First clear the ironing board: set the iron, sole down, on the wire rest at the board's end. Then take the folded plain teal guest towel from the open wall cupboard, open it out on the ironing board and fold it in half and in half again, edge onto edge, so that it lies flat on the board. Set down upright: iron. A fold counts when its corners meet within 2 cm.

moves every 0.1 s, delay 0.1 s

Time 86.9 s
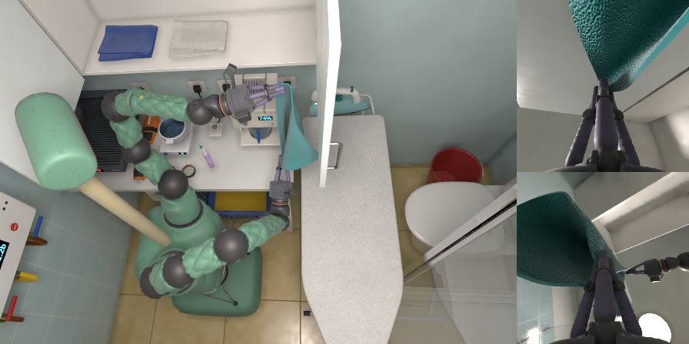C564 R485790403511443581401500514006e447753314 L491695407598480509511579561006e351729429

hold
hold
hold
hold
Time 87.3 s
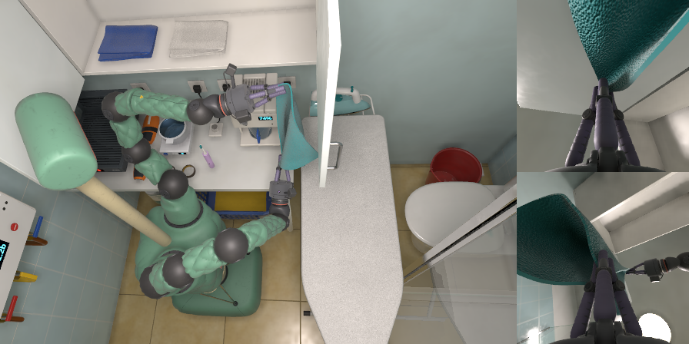C564 R485790403511443581401500514006e447753314 L491695407598480509511579561006e351729429

hold
hold
hold
hold
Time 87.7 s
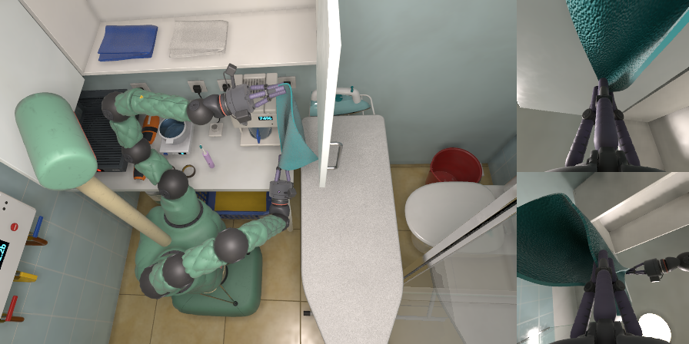C564 R485790403511443581401500514006e447753314 L491695407598480509511579561006e351729429

hold
hold
hold
hold
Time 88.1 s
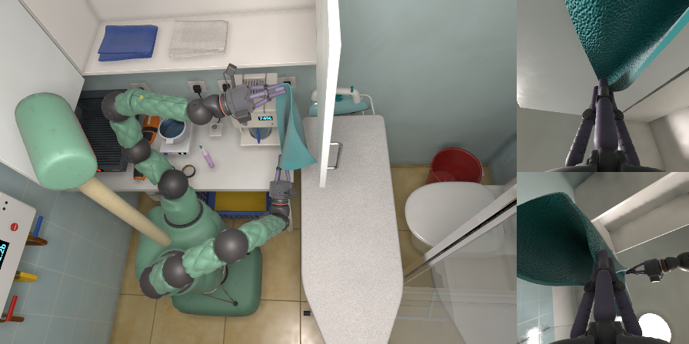C564 R485790403511443581401500514006e447753314 L491695407598480509511579561006e351729429

hold
hold
R494499492497504498500 L496507498495501503500
R489499485493508495500 L495517497489502506500
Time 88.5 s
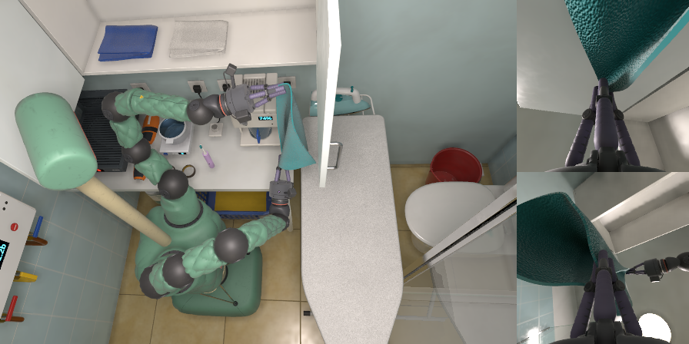C564 R485790403511443581401501514006e447753314 L491695407598480509511579561006e351729429

R485498479490511492500 L493525496484503508500
R483498476489512491500 L492528495482504509500
R483498476488512490500 L492530496481504510500
R483498475488513490500 L492531496481503510500
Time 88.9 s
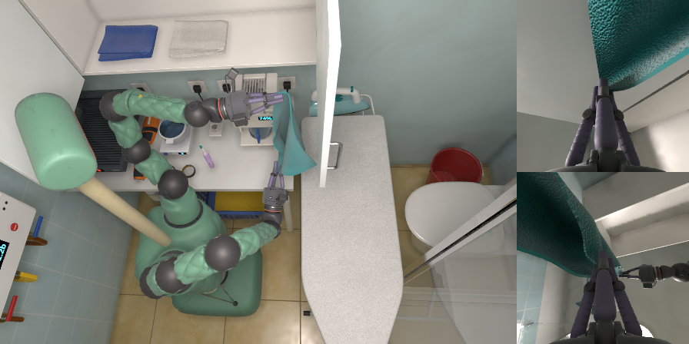C564 R480790395519453586405514528006e441744305 L488706406599493507504591541006e348731430

R483498474488513490500 L493532496481503510500
R482498471488513491500 L493533495481503510500
R483498469488513491500 L493534495481503510500
R485498466488513490500 L493536495481503510500
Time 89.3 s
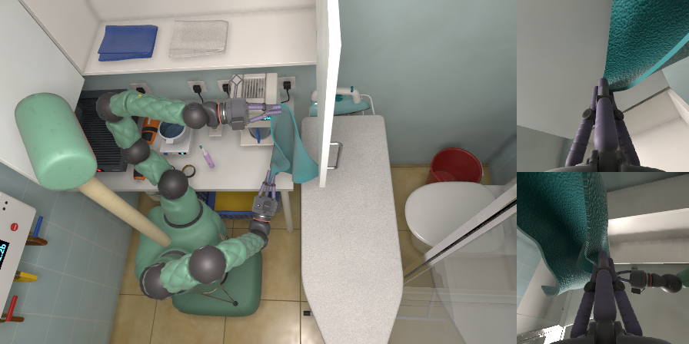C564 R474790387527463589412528539006e435737298 L486717405600505504494598521006e345731430

R488498464489513490500e476481471 L493536496481503510500
R491498463488512490500e475482470 L495536496481503510500
R494498464487511492500e470482470 L496535496481502510500
R496499464484510495500e463480469 L497534496482499510500
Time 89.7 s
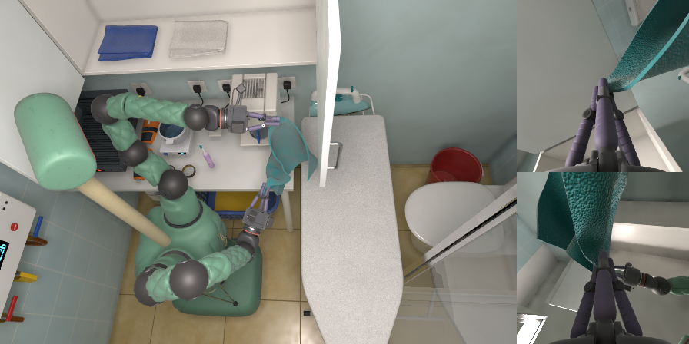C564 R470790374537473589423544546006e425730287 L485730404598517497482598498006e341731428

R499499465482509497500e453478469 L497532496483496511500
R500499466480507499500e446480471 L498531497483494511500
R503499464480507500500e440484474 L499530497484494511500
R505500460479507500500e440487477 L499531498484493511500
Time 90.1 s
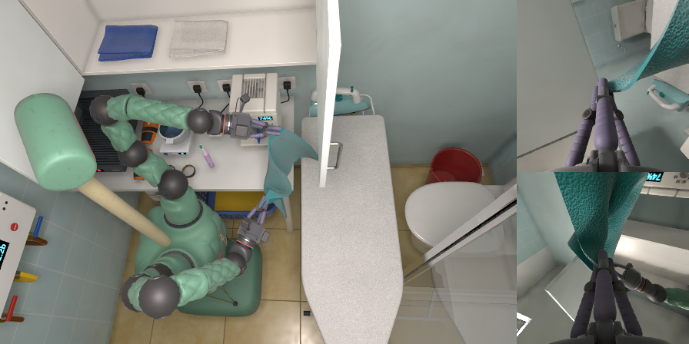C564 R470790360547494588430558541006e404722274 L484744403595531497469591473005e342729426

R507499456479507500500e441490481 L500532498484493511500
R507499453479507500500e444492485 L500534498484493511500
R508499451479507500500 L501535498484493511500
R508499450479507500500 L501536497484493511500
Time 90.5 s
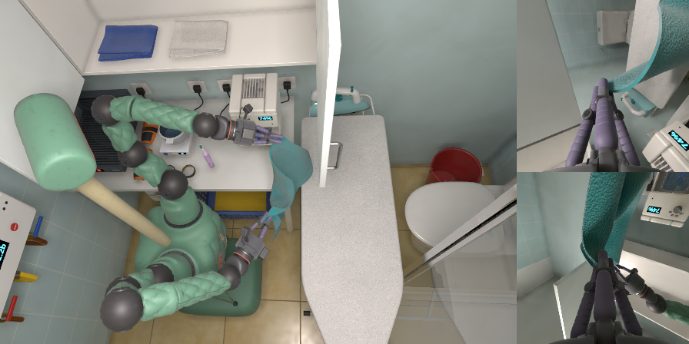C564 R473790346553513584432566533006e388719269 L485755402591542497461581455005e344728425

R508499450479507500500 L501536498483493511500
R508499450479508500500 L501536498483493510500
R508499450479508500500 L500536498484493510500
R508499450479507500500 L500536497484493511500
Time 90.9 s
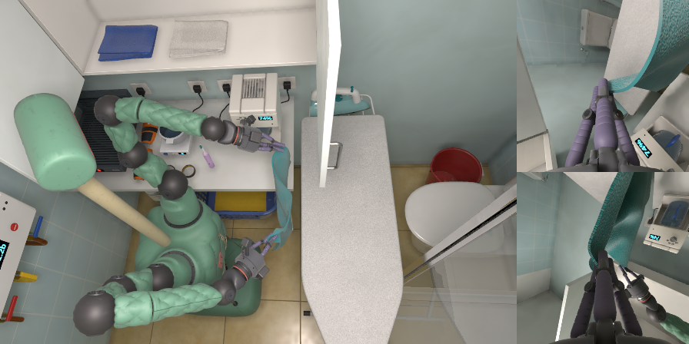C564 R476790327560534572435573520006e373717267 L486769401585553494456563436005e349725423

R508498450479507500500 L500535497484493511500
R507498454481507500500 L501533498485494510500
R505498464485505500500 L500526498488495507500
R503498475489504500500 L500517499492497505500
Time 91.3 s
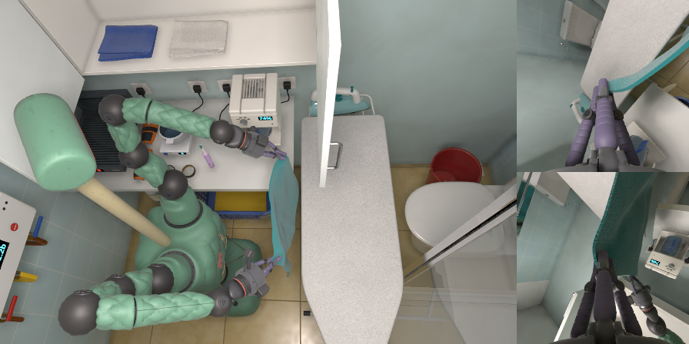C564 R479790308566551555436576506005e363716267 L486783400577563489455542421005e356722420

R501498487 L499508500496498503500
R500499495497501500500
R499499499
hold
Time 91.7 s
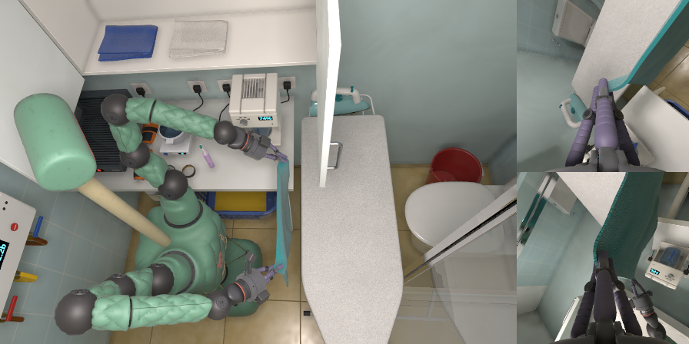C564 R479790305567554551436576503005e362716267 L486785400576564488455538419005e357721420

hold
hold
hold
hold
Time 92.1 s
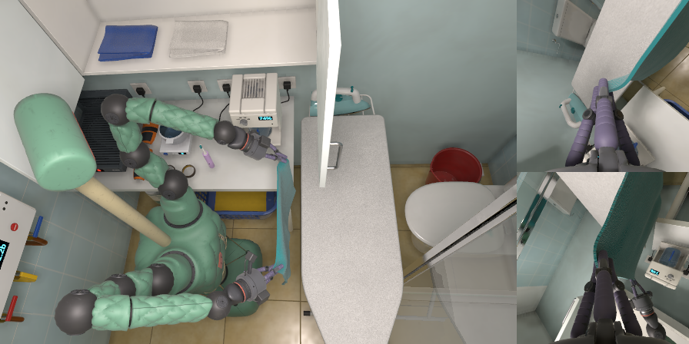C564 R479790305567554551436576503005e362716267 L486785400576564488455538419005e357721420

hold
hold
hold
hold
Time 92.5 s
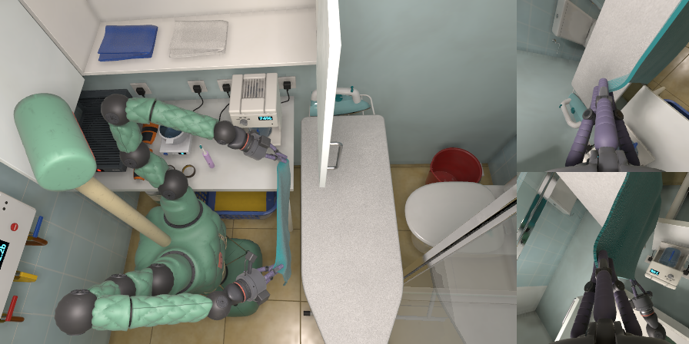C564 R479790305567554551436576503005e362716267 L486785400576564488455538419005e357721420

hold
hold
hold
hold
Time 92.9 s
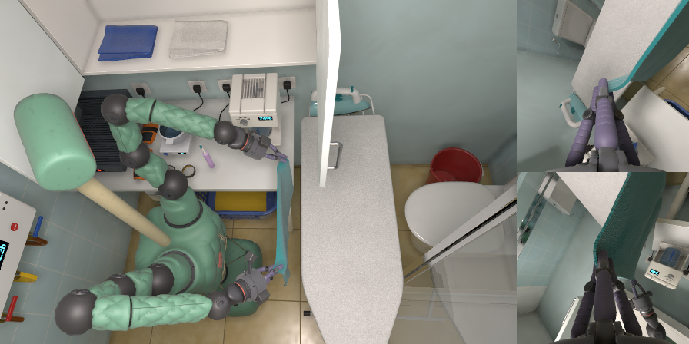C564 R479790305567554551436576503005e362716267 L486785400576564488455538419005e357721420

hold
hold
hold
hold
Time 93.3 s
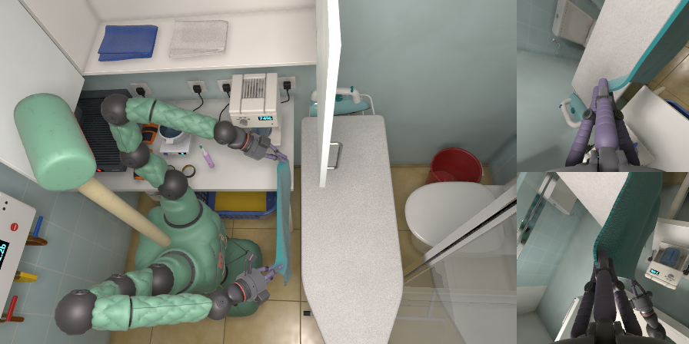C564 R479790305567554551436576503005e362716267 L486785400576564488455538419005e357721420

hold
hold
hold
hold
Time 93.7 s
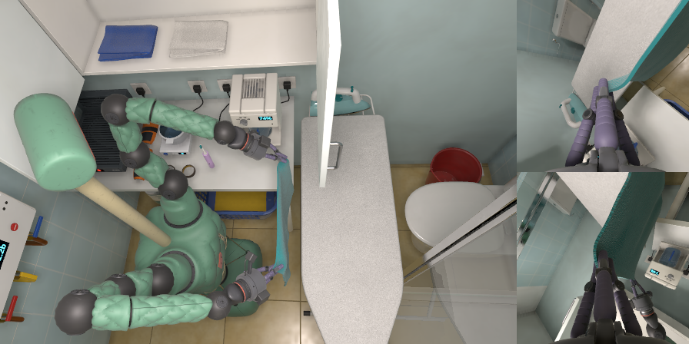C564 R479790305567554551436576503005e362716267 L486785400576564488455538419005e357721420

hold
hold
hold
hold
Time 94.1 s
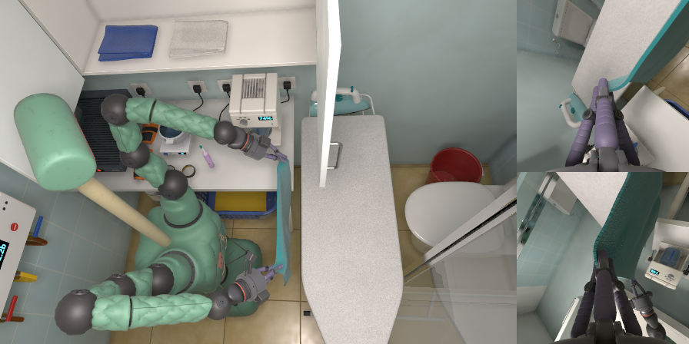C564 R479790305567554551436576503005e362716267 L486785400576564488455538419005e357721420

hold
hold
hold
hold
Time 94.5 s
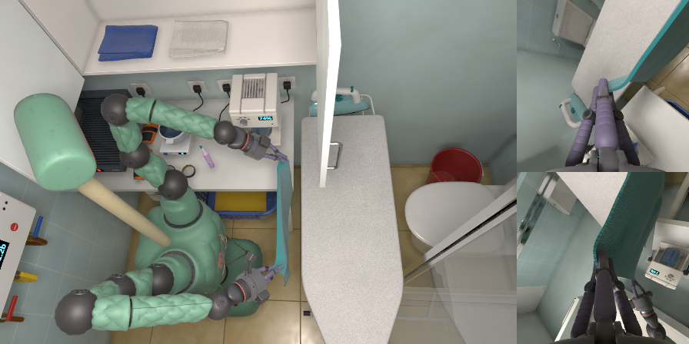C564 R479790305567554551436576503005e362716267 L486785400576564488455538419005e357721420

hold
hold
hold
R503509500500500501500 L503510500500500501500
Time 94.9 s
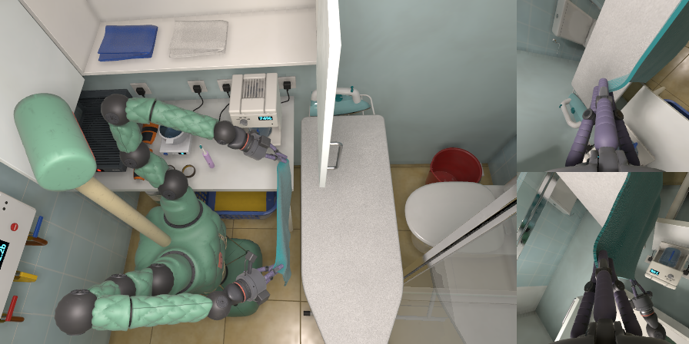C564 R479790305567554551436576503005e362716267 L486785400576564488455538419005e357721420

R508521500500500502500 L509523499500500502500
R514536500500500503500 L516539499500500503500
R519546499500500504500 L521549499501500504500
R522551499500500504500 L524555499501500505500
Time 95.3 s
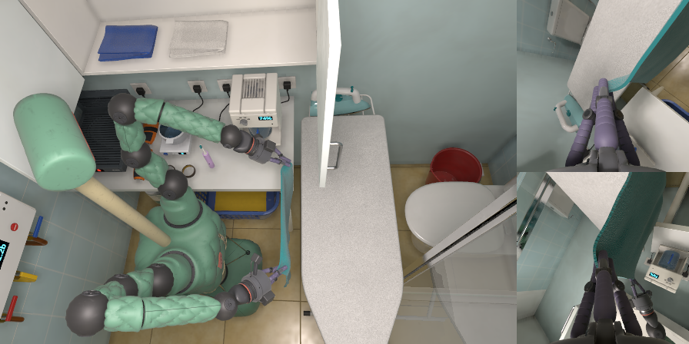C564 R483799305565556551433575503005e370716267 L490795400574566488454537419005e364720419

R524552499500500505500 L527556498501500505500
R528549499500501505500 L531553498501500505500
R533545499500501505500 L536549498501500505500
R538539498500501505500 L541542498501500505500
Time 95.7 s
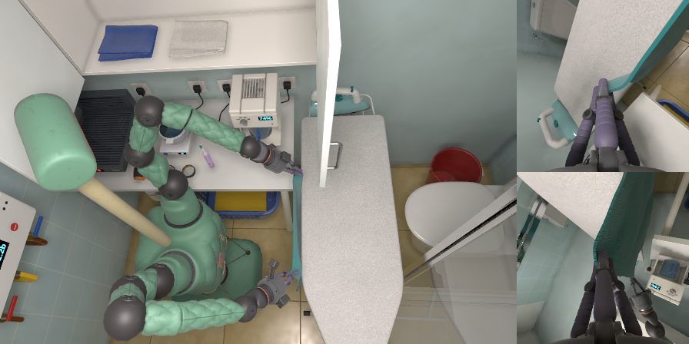C564 R493818305561560552429570503005e391720264 L501815399569571489451534420005e384724418

R542533498500500506500 L544537499501500506500
R546527498500500506500 L547531499501499506500
R549523498500500506500 L550527498501499506500
R550521498500500506500 L552523498502500506500
